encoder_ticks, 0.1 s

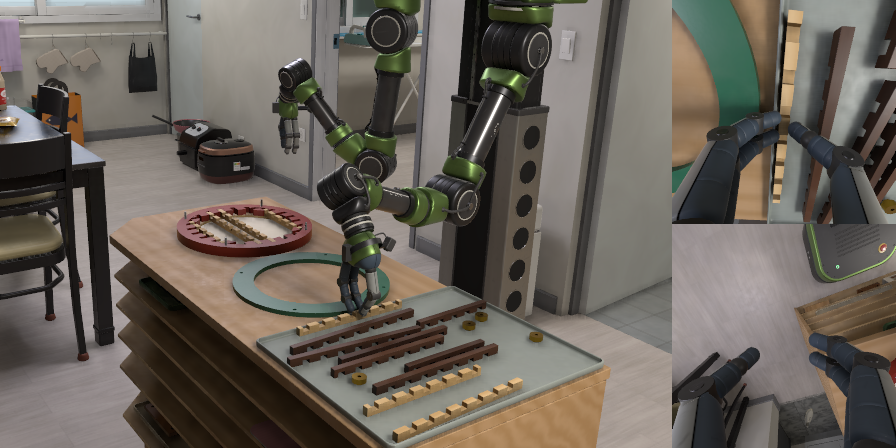R joints 56 -2 141 -31 -108 -149, 219 -520 968, 0 0 -100, 27 96 0, 54, tips 0 -36 145, 12 35 147, -12 35 147. L joints 6 25 86 -41 -101 -109, 605 350 872, 0 0 -100, 1 100 0, 8, tips 0 13 145, 12 -12 147, -12 -12 147. Torso joints 591. Base. Camera 1503 1486 1527, -56 -76 -32, -81 58 3
2686,2030,3652,1697,817,358,54,0,-36,145,12,35,147,-12,35,147,2120,2330,3029,1584,895,808,8,0,13,145,12,-12,147,-12,-12,147,591,0,0,2048

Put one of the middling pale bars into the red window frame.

2686,2030,3652,1697,817,359,54,0,-36,145,12,35,146,-12,35,146,2129,2331,3026,1586,902,803,8,0,13,145,12,-12,147,-12,-12,147,591,0,0,2048
